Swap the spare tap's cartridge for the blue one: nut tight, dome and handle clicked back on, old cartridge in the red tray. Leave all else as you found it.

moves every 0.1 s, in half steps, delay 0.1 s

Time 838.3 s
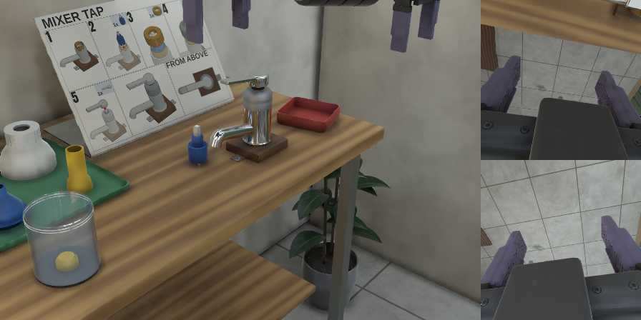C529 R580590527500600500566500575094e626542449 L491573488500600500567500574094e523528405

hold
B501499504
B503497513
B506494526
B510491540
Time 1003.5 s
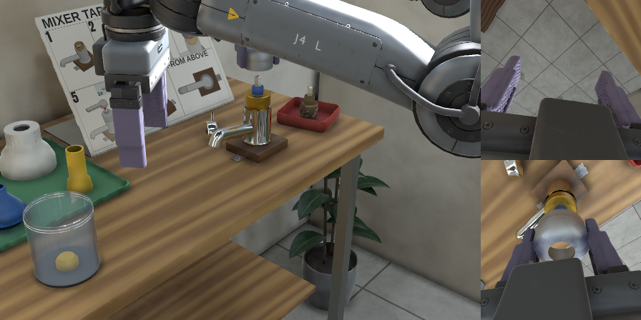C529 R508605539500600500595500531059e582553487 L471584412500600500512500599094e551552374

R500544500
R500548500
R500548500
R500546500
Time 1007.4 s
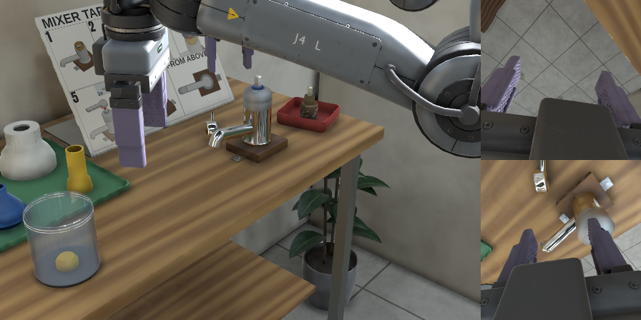C529 R492610545500600500596500527064e570552494 L471584412500600500512500599094e551552374

R447574517500504500500
R460586513500504500500
R476588509501504502500
R488574503
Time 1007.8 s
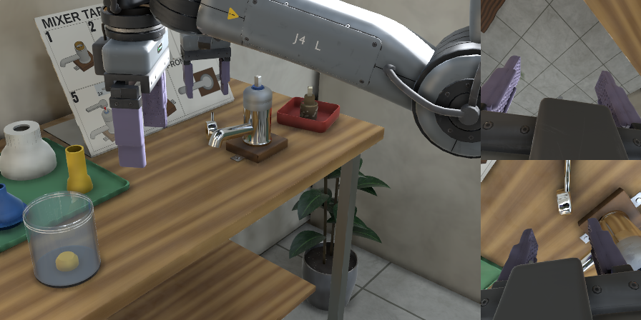C529 R481627548501600500597500524064e557549501 L471584412500600500512500599094e551552374

R496552501
R500526500
hold
R502502499
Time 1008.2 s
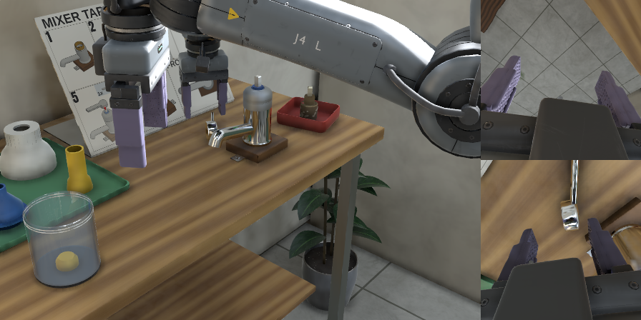C529 R480636549500600500597500524064e552547503 L471584412500600500512500599094e551552374

hold
R500504500
R500516500
R500528500502502499500
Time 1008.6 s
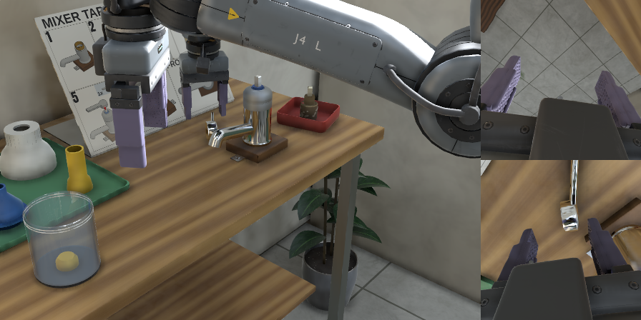C529 R481637549500600500597501524064e552547503 L471584412500600500512500599094e551552374

R500530500
R498522501
R492512500
R487504499500502500500
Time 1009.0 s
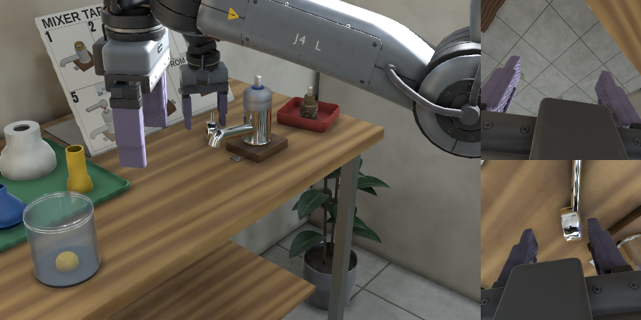C529 R480643548500600500597500523064e549546505 L471584412500600500512500599094e551552374

R484496500500506500500
R485494500500512500500
R484494500500514500500
R484496500500514500500
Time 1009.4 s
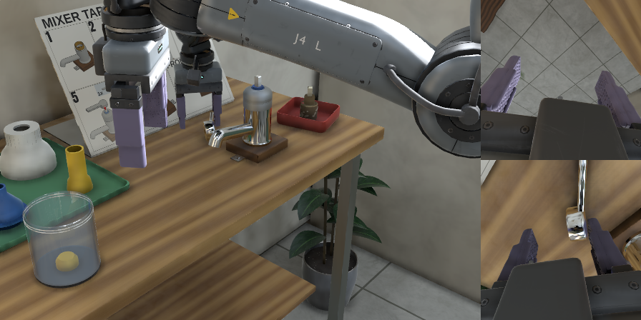C529 R477642548500600500599500517064e545544506 L471584412500600500512500599094e551552374

R484496502500514500500
R484496500500514500500
R484498500500512500500
R485500500500510500500
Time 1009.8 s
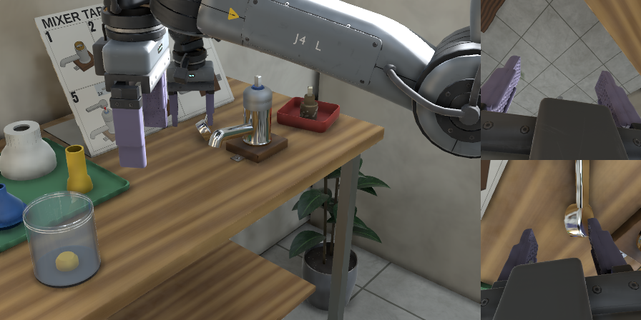C529 R473641549500600500600500506064e541542507 L471584412500600500512500599094e551552374

R492500500500508500500
hold
hold
hold
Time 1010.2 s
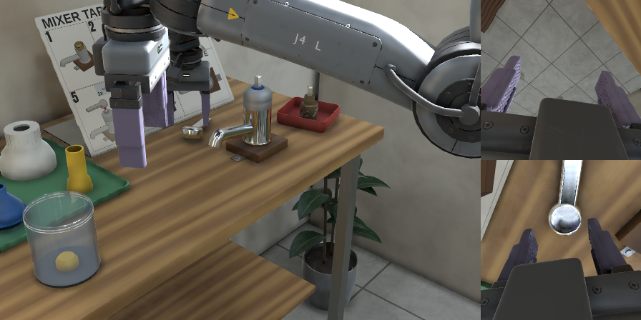C529 R472641549500600500600500501064e538540507 L471584412500600500512500599094e551552374

R500500500
hold
hold
R502506501500510500500
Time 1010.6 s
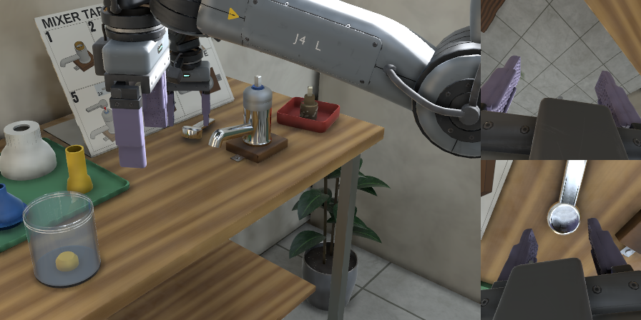C529 R472641549500600500600500501064e538540507 L471584412500600500512500599094e551552374

R505510503500522500500
R505514503500528500500
R505516503500530500500
R504516505500532500500
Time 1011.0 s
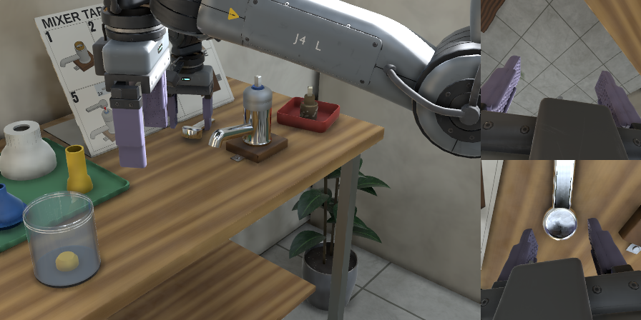C529 R473644549500600500599500485064e536539508 L471584412500600500512500599094e551552374

R506520507500530500500
R504522505500524500500
R505520503500516500500
R502510501500508500500
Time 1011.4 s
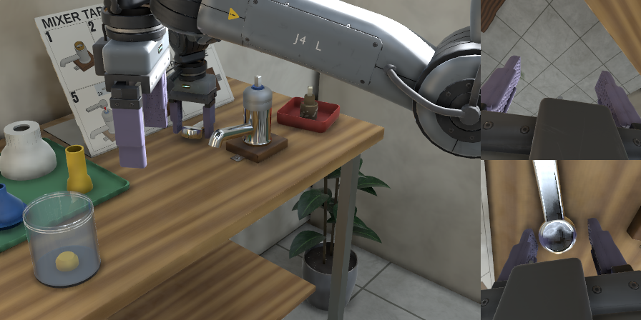C529 R474648550500600500594500465064e531534512 L471584412500600500512500599094e551552374

hold
hold
R500500500500500500465
R500500500
hold
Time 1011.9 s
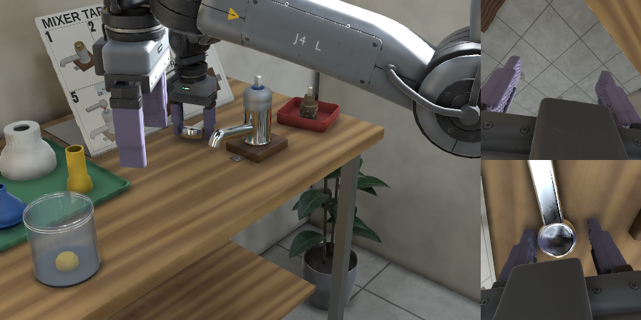C529 R474649550500600500593500463064e529532514 L471584412500600500512500599094e551552374

hold
hold
hold
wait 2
R508494492
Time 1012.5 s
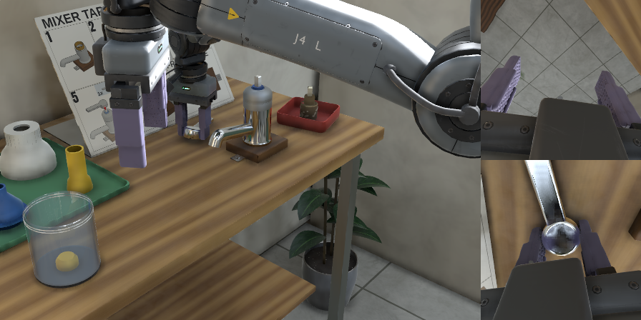C529 R474649550500600500593500463043e529532515 L471584412500600500512500599094e551552374

R516488483e547552439
R522500475
R516512483
R506516492
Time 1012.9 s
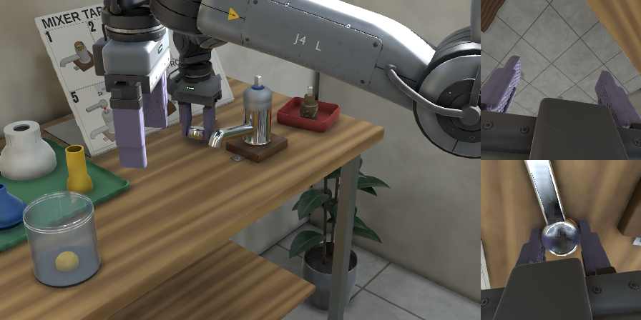C529 R477648547500600500593500463043e536539506 L471584411500600500512500599094e551552374

R501516498
R502520501
R503520503
hold
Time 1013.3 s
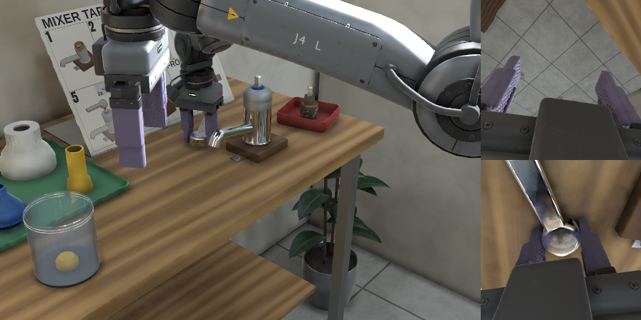C529 R477651546500600500593500462043e534538507 L471584412500600500512500599094e551551374

R506514498
hold
hold
R506506498
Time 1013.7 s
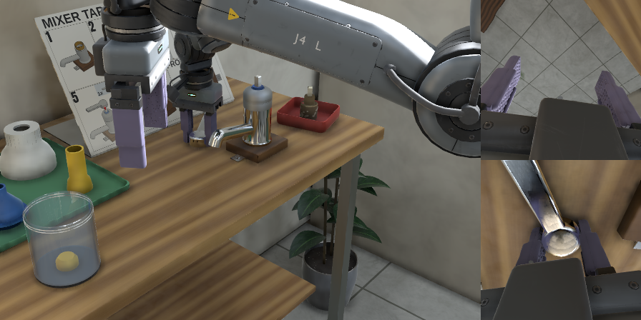C529 R477651546500600499593499462042e533537508 L471584412500600500512500599094e551551374

R506500498
hold
hold
hold
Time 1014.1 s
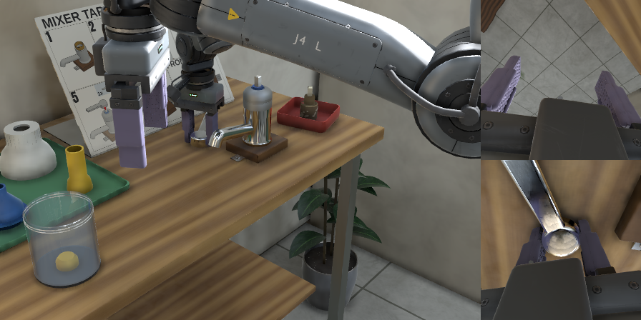C529 R478651546500600499593500463042e535539507 L471584412500600500512500599094e551552374

R500482500
R501460502
R502436499500498500500
R500418500500490500500
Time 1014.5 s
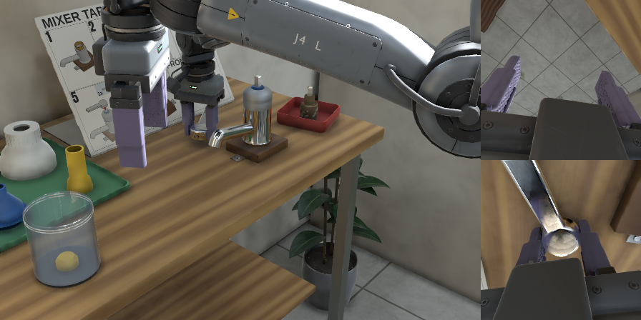C529 R478645546500600500593500463042e538541503 L471584412500600500512500599094e551552374

R498410501500464500500
R498410501499438498500
R498418501499418498500
R499430502500408500500
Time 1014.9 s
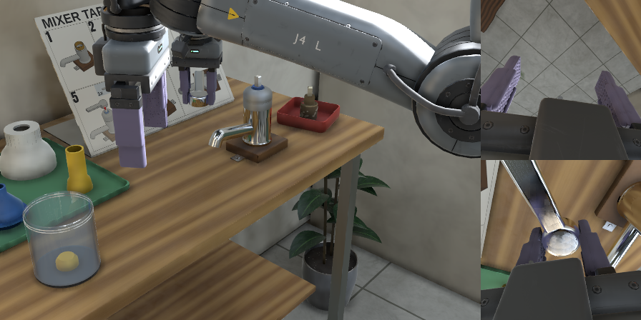C529 R478625546500600500600500496042e549547498 L471584412500600500512500599094e551552374

R501438502500406500500
R501442502500406500500
R498450501498412501500
R500458500498420501500
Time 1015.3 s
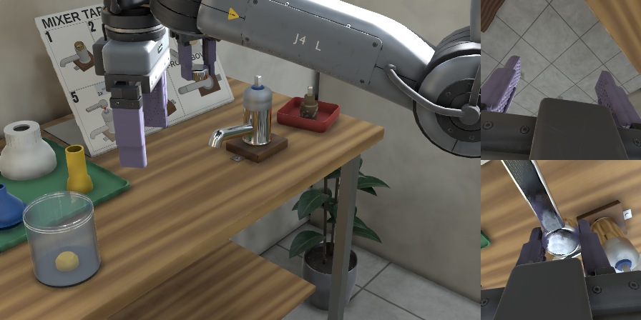C529 R478612546500600501578500563042e556549501 L471584412500600500512500599094e551552374

R510468499500432500500
R524480495500438500500
R539488491500426500500
R551492488500414500500
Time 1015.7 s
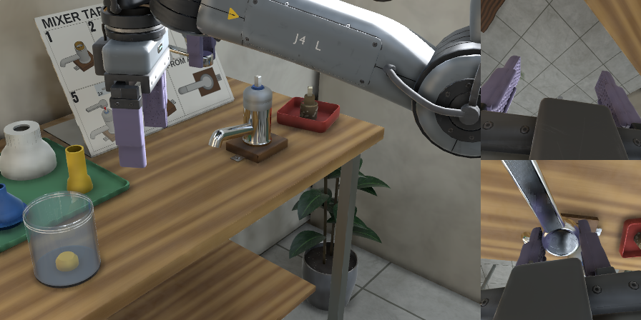C529 R481605545500600500534500594042e559550500 L471584412500600500512500599094e551552374

R558494486500408500500
R562496485500408500500
R570498484499414498500
R576498483499424498500
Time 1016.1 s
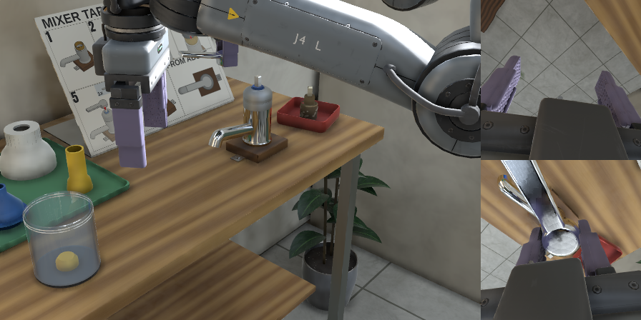C529 R495604542499600500465500594042e567552492 L471584412500600500512500599094e551552374

R567498486500450500500
R551500490500478500500
R526500495500492500500
R506498498
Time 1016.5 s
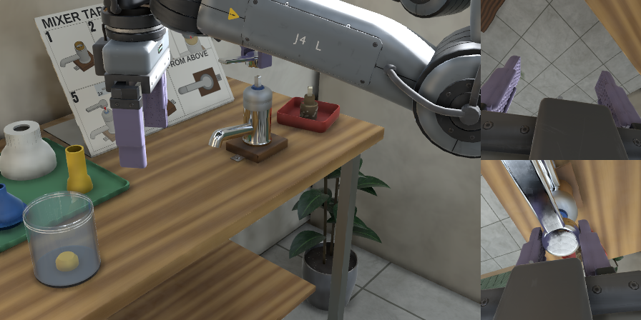C529 R508604539500600500437500578042e573552482 L471584412500600500512500599094e551552374

hold
hold
R500514500
R500526500
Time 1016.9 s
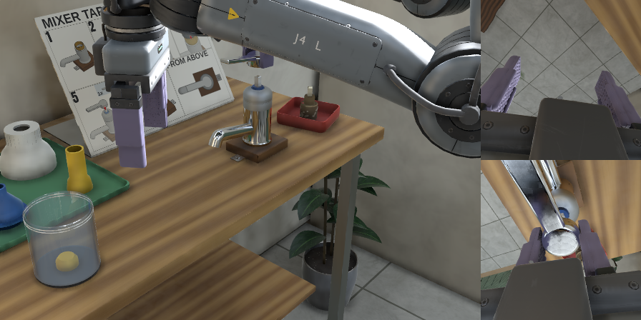C529 R508604539500600500437499577042e574552482 L471584412500600500512500599094e551552374

R500530500
R500530500
R500528500
R501522502
